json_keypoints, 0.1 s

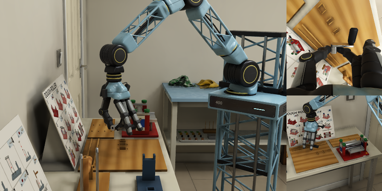R 768 -221 982, 0 2 -100, -5 100 2, 15, tips 0 -21 175, 30 102 174, 0 17 177, -30 95 176. Base. Camera 1805 712 1404, -78 -59 -21, -61 79 2
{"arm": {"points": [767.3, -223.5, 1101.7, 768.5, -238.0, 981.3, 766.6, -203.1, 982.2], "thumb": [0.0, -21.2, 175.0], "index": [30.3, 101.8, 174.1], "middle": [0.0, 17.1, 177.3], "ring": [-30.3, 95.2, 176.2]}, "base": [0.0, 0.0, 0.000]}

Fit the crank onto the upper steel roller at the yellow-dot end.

{"arm": {"points": [745.9, -235.4, 1108.1, 744.3, -241.1, 987.8, 749.0, -221.3, 988.6], "thumb": [0.0, -4.1, 168.0], "index": [30.3, 108.5, 169.2], "middle": [0.0, -10.2, 164.0], "ring": [-30.3, 95.6, 176.2]}, "base": [0.1, 0.0, 0.000]}
